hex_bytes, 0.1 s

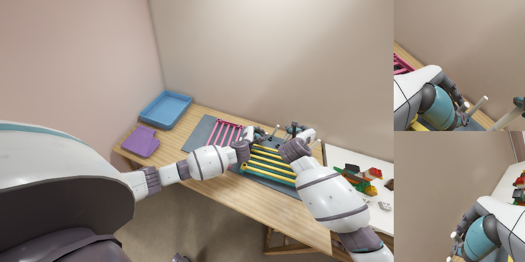R 488 559 513, 1 48 88, 100 1 -2, 8, tips 22 43 153, 30 71 154, 6 72 154. L 385 656 541, 88 43 19, 21 0 -98, 11, tips 21 -40 154, 30 -72 155, 6 -71 155. Base. Camera 759, 0 75 66, 100 0 0

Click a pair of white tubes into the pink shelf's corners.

800800800800800800FFF813802801800800800800800800800800800800800800FFF8067BB7EF8008277F48008147FA800800800
